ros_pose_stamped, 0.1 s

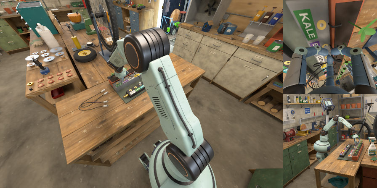R 625 -75 968, 38 -27 -89, 75 -48 46, 8, tips 0 -13 130, 10 6 133, -9 6 133. Base. Camera 32 165 1511, 50 -37 -78, -60 -80 0
pose: {position: {x: 0.6248, y: -0.0749, z: 0.9681}, orientation: {x: 0.853, y: 0.464, z: 0.105, w: 0.214}}
gripper: {position: 0.0077}
thumb: {thumb_x: 0.0000, thumb_y: -0.0131, thumb_z: 0.1296}
index: {index_x: 0.0098, index_y: 0.0060, index_z: 0.1333}
middle: {middle_x: -0.0091, middle_y: 0.0063, middle_z: 0.1326}
base: {forward: 0.0000, left: 0.0000, turn_left: 0.000}

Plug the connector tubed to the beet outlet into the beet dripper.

pose: {position: {x: 0.6245, y: -0.0768, z: 0.9501}, orientation: {x: 0.854, y: 0.464, z: 0.101, w: 0.212}}
gripper: {position: 0.0005}
thumb: {thumb_x: 0.0000, thumb_y: -0.0082, thumb_z: 0.1277}
index: {index_x: -0.0038, index_y: -0.0022, index_z: 0.1233}
middle: {middle_x: 0.0028, middle_y: -0.0017, middle_z: 0.1234}
base: {forward: 0.0000, left: -0.0002, turn_left: 0.000}
